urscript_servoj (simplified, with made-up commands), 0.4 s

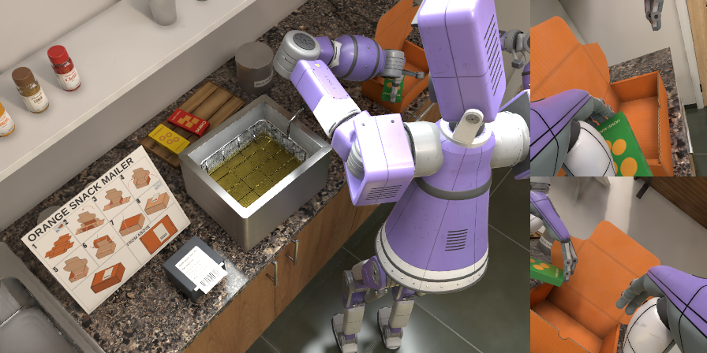R joints 28 37 8 108 75 -76 -30, 473 -241 1111, 29 28 -91, 65 64 41, 73, tips 15 3 125, 21 91 125, 4 91 125, -13 91 122. L joints 107 27 -115 114 44 -52 90, 441 -35 1049, 2 -14 -99, -93 37 -7, 96, tips 15 22 118, 21 -113 120, 4 -112 122, -12 -112 118. Torso joints 534. Base. Camera -628 505 2234, 55 -7 -83, -13 -99 -1
right: servoj([0.4909, 0.6398, 0.1333, 1.8928, 1.3034, -1.3311, -0.5219])
right: rq_move(62)
right: set_thumb([0.015, 0.003, 0.125])
right: set_index([0.021, 0.091, 0.125])
right: set_middle([0.004, 0.091, 0.125])
right: set_ring([-0.013, 0.091, 0.122])
left: servoj([1.8741, 0.4641, -1.9993, 1.9938, 0.7668, -0.9000, 1.5767])
left: rq_move(0)
left: set_thumb([0.015, 0.022, 0.118])
left: set_index([0.021, -0.113, 0.120])
left: set_middle([0.004, -0.112, 0.122])
left: set_ring([-0.012, -0.112, 0.118])
set_torso([0.534])
set_base([0.000, 0.000, 0.0000])

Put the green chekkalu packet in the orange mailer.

right: servoj([0.4891, 0.6389, 0.1338, 1.8909, 1.3045, -1.3303, -0.5240])
left: servoj([1.8556, 0.1605, -2.0387, 1.4530, 1.1348, -0.6897, 1.1141])
left: rq_move(1)
left: set_thumb([0.013, 0.012, 0.121])
left: set_index([0.021, -0.103, 0.124])
left: set_middle([0.004, -0.105, 0.124])
left: set_ring([-0.012, -0.109, 0.119])
set_base([0.000, 0.000, 0.0001])
